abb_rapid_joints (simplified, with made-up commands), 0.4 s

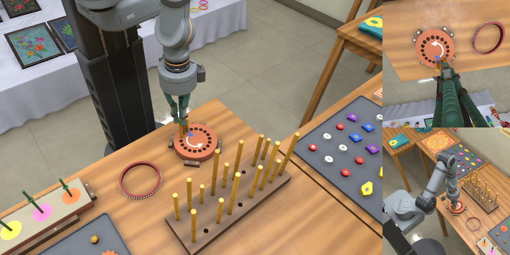R joints 45 -57 47 137 2 -6 -17, 418 -62 119, 1 0 -100, 49 -87 0, 11. Torso joints 863. Base. Camera 879 -428 752, -49 44 -75, 67 74 -1
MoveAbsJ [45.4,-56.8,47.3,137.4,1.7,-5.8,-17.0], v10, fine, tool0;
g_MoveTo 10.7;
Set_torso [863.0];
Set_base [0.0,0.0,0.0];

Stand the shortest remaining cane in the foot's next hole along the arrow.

MoveAbsJ [45.4,-57.0,47.9,137.5,1.4,-6.7,-16.0], v10, fine, tool0;
g_MoveTo 7.0;
Set_base [0.0,0.1,0.0];
